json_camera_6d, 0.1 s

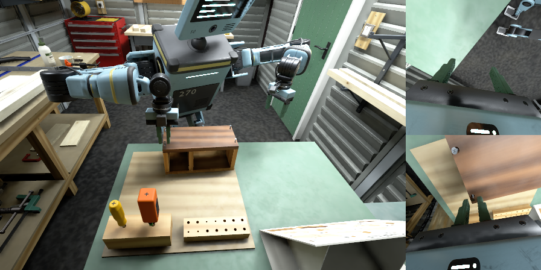R -147 19 729, -3 89 45, 100 -1 8, 19. L 340 -116 910, -4 78 63, -51 -56 66, 80. Base. Camera 1461, 4 -78 -63
{"right": {"position": [-0.147, 0.019, 0.729], "rotation": [-0.080, -0.454, 0.887, 0.996, -0.010, 0.085], "gripper": 0.019}, "left": {"position": [0.340, -0.116, 0.910], "rotation": [-0.862, 0.290, -0.417, -0.506, -0.560, 0.656], "gripper": 0.080}, "base": [0.000, 0.000, 0.000]}

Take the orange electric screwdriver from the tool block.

{"right": {"position": [-0.145, 0.011, 0.703], "rotation": [0.007, -0.462, 0.887, 0.999, 0.031, 0.008], "gripper": 0.019}, "left": {"position": [0.340, -0.116, 0.910], "rotation": [-0.862, 0.290, -0.417, -0.506, -0.560, 0.657], "gripper": 0.080}, "base": [0.000, 0.000, 0.000]}
